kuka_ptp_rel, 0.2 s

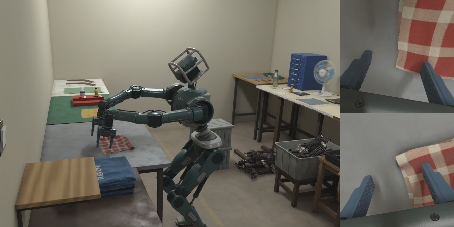R joints 97 11 -108 52 -82 71 -49, 647 -99 850, 22 1 -97, -97 1 -22, 70. L joints 89 13 -91 55 82 -81 -48, 630 91 843, 19 1 -98, -98 2 -19, 70. Torso joints 288. Base. Camera 833 2000 1639, -30 -91 -29, -95 31 2

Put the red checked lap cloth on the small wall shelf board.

R: PTP_REL {A1 0.11, A2 0.14, A3 -0.14, A4 0.29, A5 -0.52, A6 -0.70, A7 0.30}
L: PTP_REL {A1 -0.04, A2 0.04, A3 0.03, A4 0.10, A5 -0.43, A6 0.51, A7 0.16}
